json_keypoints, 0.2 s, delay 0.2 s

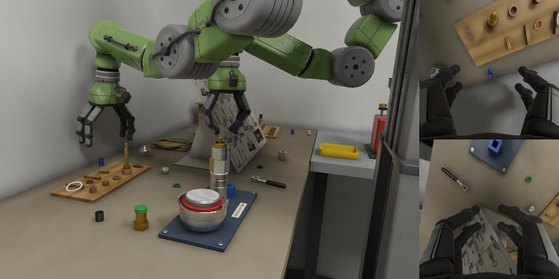R 291 -117 131, 0 0 -100, 86 50 0, 31, tips 18 -23 146, 18 24 147, -18 24 147, -18 -24 147. L 600 -45 86, 9 -3 -100, 36 93 1, 104, tips 19 60 146, 18 -60 147, -18 -60 147, -18 60 147. Base. Camera 40 663 287, 34 -91 -22, -93 -36 3
{"right": {"points": [291.3, -117.1, 250.6, 269.0, -129.9, 130.6, 313.3, -104.1, 130.6], "thumb": [18.3, -23.4, 146.5], "index": [18.4, 23.8, 146.8], "middle": [-18.4, 23.6, 146.7], "ring": [-18.4, -23.8, 146.8]}, "left": {"points": [589.5, -41.9, 205.5, 622.7, 12.6, 86.4, 577.6, -103.1, 85.6], "thumb": [18.5, 60.2, 146.3], "index": [18.4, -60.0, 146.6], "middle": [-18.4, -60.4, 146.7], "ring": [-18.4, 60.1, 146.7]}, "base": [0.0, 0.0, 0.000]}

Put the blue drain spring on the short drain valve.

{"right": {"points": [291.7, -117.2, 250.5, 269.3, -130.0, 130.5, 313.6, -104.2, 130.4], "thumb": [18.2, -23.6, 146.5], "index": [18.4, 23.7, 147.0], "middle": [-18.4, 23.3, 146.6], "ring": [-18.4, -23.7, 146.8]}, "left": {"points": [596.6, -41.9, 176.6, 627.0, 14.3, 57.6, 590.5, -104.6, 57.0], "thumb": [18.5, 60.7, 146.3], "index": [18.4, -60.3, 146.6], "middle": [-18.4, -60.9, 146.6], "ring": [-18.4, 60.5, 146.6]}, "base": [-0.1, 0.0, 0.000]}
